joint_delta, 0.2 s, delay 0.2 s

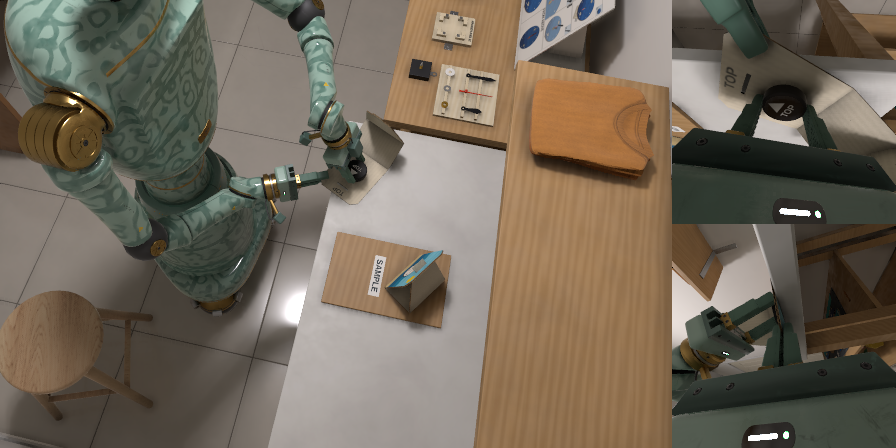R joints 20 12 -76 75 -90 -47 49, 418 68 782, 83 56 0, 0 0 -100, 2. L joints 47 26 -68 99 57 -99 -88, 487 108 801, 38 1 -93, 4 100 3, 55. Torso joints 339. Base. Camera 661 -557 2029, -12 38 -92, 94 35 2

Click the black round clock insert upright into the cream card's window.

R501500500500499500502501 L495495493479487523488490 B500500500
